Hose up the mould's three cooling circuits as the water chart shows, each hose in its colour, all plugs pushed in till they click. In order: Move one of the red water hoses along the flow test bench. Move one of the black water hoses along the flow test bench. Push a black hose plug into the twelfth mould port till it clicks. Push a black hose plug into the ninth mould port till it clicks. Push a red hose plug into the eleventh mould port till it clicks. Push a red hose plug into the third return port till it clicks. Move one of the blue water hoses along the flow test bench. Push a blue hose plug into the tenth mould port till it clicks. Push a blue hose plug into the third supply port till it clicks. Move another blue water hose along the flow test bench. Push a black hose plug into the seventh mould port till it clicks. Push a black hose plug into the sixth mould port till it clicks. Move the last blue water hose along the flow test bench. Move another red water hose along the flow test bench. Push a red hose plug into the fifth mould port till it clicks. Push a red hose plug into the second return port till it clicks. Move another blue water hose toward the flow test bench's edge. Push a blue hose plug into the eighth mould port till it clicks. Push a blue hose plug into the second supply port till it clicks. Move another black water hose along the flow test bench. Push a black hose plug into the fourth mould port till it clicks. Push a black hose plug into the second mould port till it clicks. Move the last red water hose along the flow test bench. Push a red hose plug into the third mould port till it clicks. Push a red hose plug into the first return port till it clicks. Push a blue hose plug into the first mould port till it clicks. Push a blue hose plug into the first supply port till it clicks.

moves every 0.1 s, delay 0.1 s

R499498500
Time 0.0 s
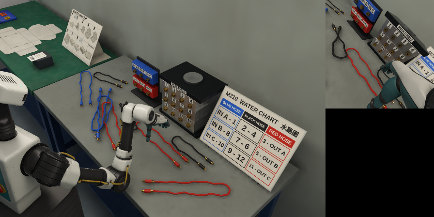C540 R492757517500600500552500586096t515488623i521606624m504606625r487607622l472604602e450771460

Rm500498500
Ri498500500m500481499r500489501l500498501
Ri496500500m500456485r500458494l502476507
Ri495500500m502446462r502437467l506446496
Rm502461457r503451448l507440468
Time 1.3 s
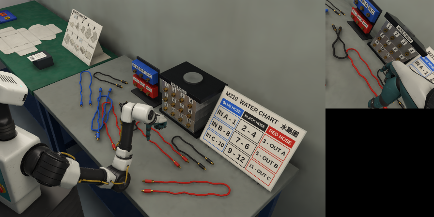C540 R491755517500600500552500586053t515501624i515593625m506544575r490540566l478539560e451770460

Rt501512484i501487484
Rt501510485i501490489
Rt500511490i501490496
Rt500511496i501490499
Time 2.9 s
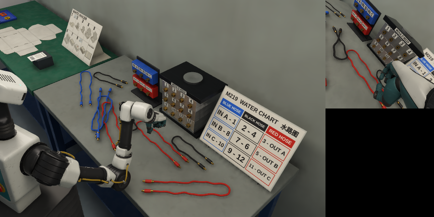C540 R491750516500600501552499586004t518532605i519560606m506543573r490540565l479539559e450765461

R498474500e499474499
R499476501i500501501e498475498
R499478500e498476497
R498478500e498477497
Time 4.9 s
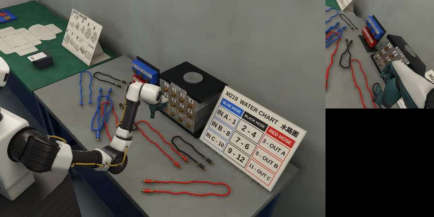C540 R492738529498600500522500598014t517526606i517568608m506543574r490540566l478539560e450741463

R496512515500483500500
R495512514500483500500
R493513514501482501500
R491514513501482501500
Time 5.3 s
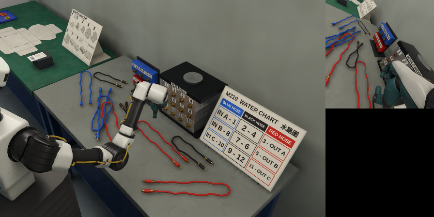C540 R492744536498600500497500600014t517526606i517568608m506543574r490540566l478539560e450739465

R489515512501482500500
R487515512500483500500
R484517512500483501500
R482518512500484501500
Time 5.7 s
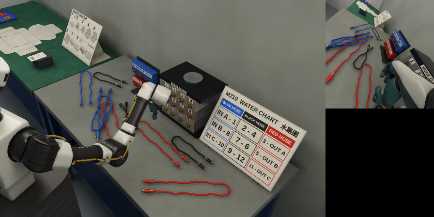C540 R487751541497600499471500596014t517526606i517568608m506543574r490540566l478539560e449737469

R480520511500487500500
R480519509500491500500
R486513505500495500500
R494503502
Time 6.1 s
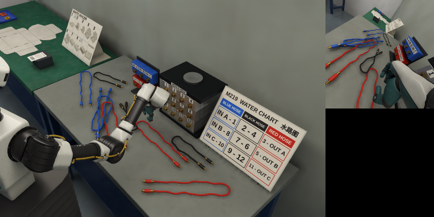C540 R480760545496600498455500589014t517526606i517568608m506543574r490540566l478539560e444738472

hold
hold
B500500501
B503498511
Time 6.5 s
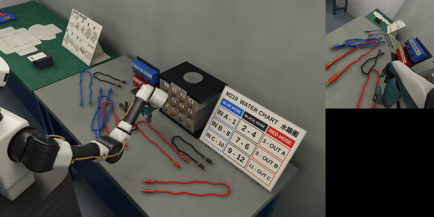C540 R479760546496600499454500589014t517526606i517568608m506543574r490540566l478539560e444738472

B507495528
B511492544
B513491552
B513492548
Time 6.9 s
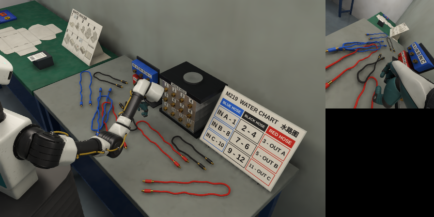C540 R472760560496600498445499584014t517526606i517568608m506543574r490540566l478539560e445738483

B510494536
B504497517
hold
hold
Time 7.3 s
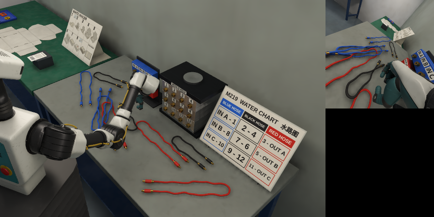C540 R466760569497600498440500580014t517526606i517568608m506543574r490540566l478539560e444738490

hold
hold
hold
hold
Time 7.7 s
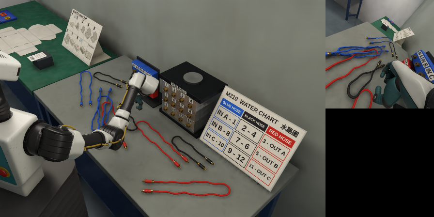C540 R466760569497600498440500580014t517526606i517568608m506543574r490540566l478539560e444738490

hold
hold
hold
hold
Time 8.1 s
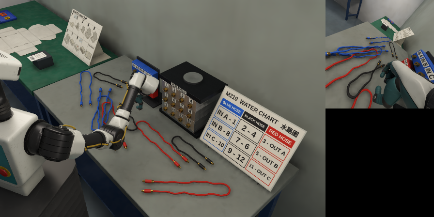C540 R466760569497600498440500580014t517526606i517568608m506543574r490540566l478539560e444738489

R501512501t500501500i500498499
R503526502t501506499i501494498m500500498r500500498l501500498
R503534502t500502499i500498499m500501500r500499500l501500500
R503533502t501506498i501494498m500500498r500500498l500500498
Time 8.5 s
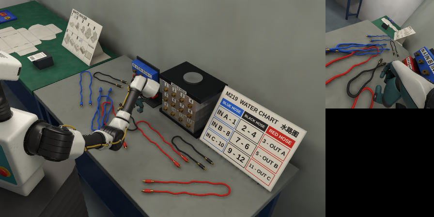C540 R467770569496600498440500580009t517530606i518564607m506543573r490540565l479539559e444739489

R503532502t500499500i500499500m500500501r500500501l500500501
R503532501t501503499i501495499m500500499r500501499l500500499
R502530501500500499500t500498502i500502502m500500502r500500502l500500501
R500527500
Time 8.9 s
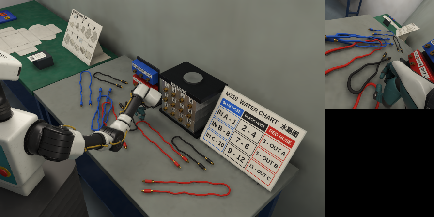C540 R469784570497600497440500580006t518532605i518561607m506543573r490540565l479539558e444739488

R499519500i499503501
R499513500t500499500
R499505500
hold
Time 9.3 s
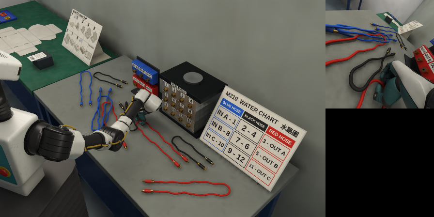C540 R469791571497600497440500580009t518530606i518564608m506543574r490540566l478539559e443739489

hold
hold
Rt500505500i501495500
hold
Ri501495500
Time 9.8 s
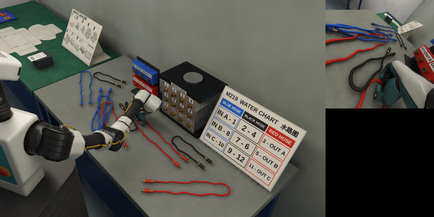C540 R469791571497600498440500580004t518533606i518561608m506543574r490540566l478539559e443739489

Ri500495500
Rt500501500i500495500
Rt500502500i500495500
Rt500503500i501495500
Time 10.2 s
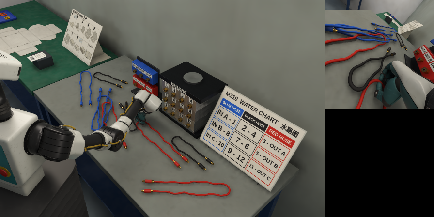C540 R469791571497600498440500580000t518535606i519556608m506543574r490540566l478539559e443739489

Rt500503500i501495499
Rt500504500i501494499
Rt500502498i500497498
Rt501510494i502490493m500500498r500500498l501500499
Rt502517489i504484488m500500497r500500497l501500497
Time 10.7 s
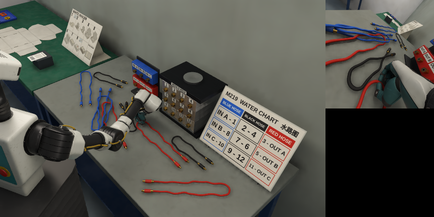C540 R469791571497600498440500580000t518536607i519554608m506543574r490540566l479539559e443739489

Rt502519488i504482487m500500497r500500497
Rm500500497r500500497l501500497
Rm500500497r500500497
Rm500500497r500500497l500500498
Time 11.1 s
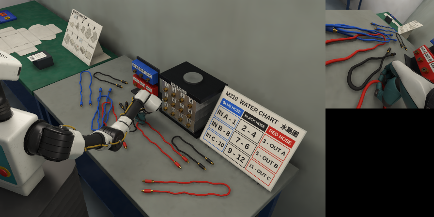C540 R469791571497600498440500580000t518536606i519553608m506543570r490540562l479539555e443739489

Rm500500497r500500497l500500498
Rm500500497l500500498
R499494499m500500497r500501497l500501498
R499484498501500500500m500500497
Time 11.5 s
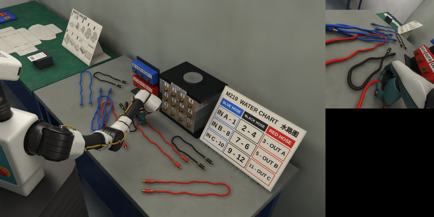C540 R469790570497600497440500580000t518536606i519553608m507543566r490540559l479540553e443739489

R501471497502500501500i504482487l500501499
R503460494503500502500m500501498r499501499l500501499
R505451491504500503500
R507448489505500504500m500501499r500501499l500501499
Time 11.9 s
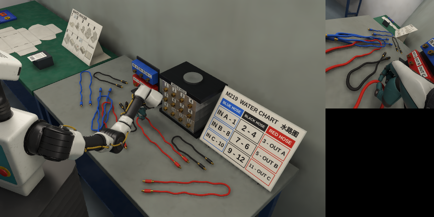C540 R471775569495600502440495580000t518536607i519553608m507544563r490541557l478541551e446741485

R509447487506500505500r500502499
R511447485506500506500
R512447483507500506500
R513448482507500506500
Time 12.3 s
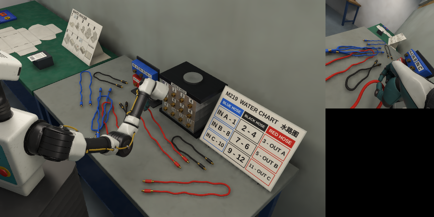C540 R475754563488599511441484579000t518536607i519553608m507545563r490543556l478542551e456739479

R514449480506500506500
R515450478506499506500
R516451477507499505500
R517451476507500505500
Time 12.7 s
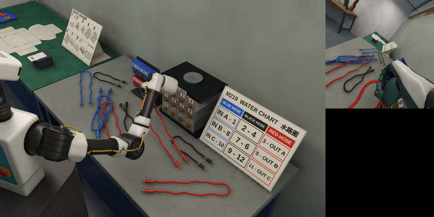C540 R482733555480596521442472576000t518536607i519553608m507545563r490543556l478542551e469733471

R517453475506500505500
R519454473505500505500
R520458471505500504500
R522460470504500504500
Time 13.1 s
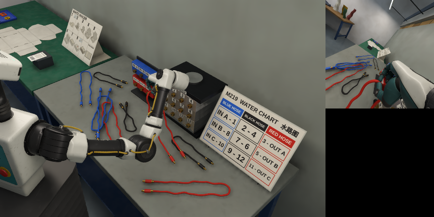C540 R490715544474592528444462574000t518536607i519553608m507545563r490543556l478542551e481724460

R523460468504500503500
R523462467503500503500
R524464466503500503500
R524467466502500502500
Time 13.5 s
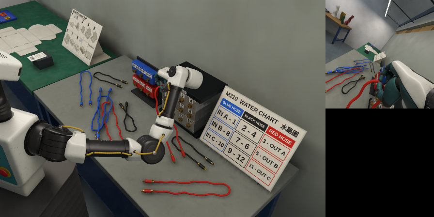C540 R500699530471590533446456572000t518536607i519553608m507545563r490543556l478542551e488713449

R524469467502500501500
R521473471502500501500t502519488
R515479477
R506488488
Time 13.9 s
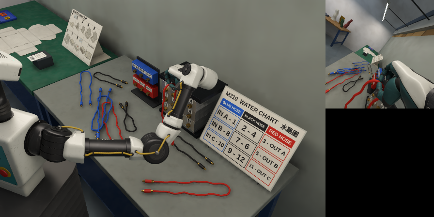C540 R509689518469588536447453570000t518536607i519553608m507545563r490543556l478542551e492704443

hold
hold
hold
hold
